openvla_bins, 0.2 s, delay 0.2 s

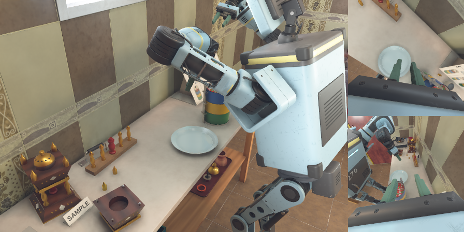R 229 -474 1477, -52 77 -38, -85 -39 36, 46. L 64 -131 1290, -33 72 61, 14 -60 79, 24. Base. Camera 846, 0 -85 -52

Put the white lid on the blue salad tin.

146 138 154 131 155 119 106 93 143 121 135 116 118 56 128 128 128
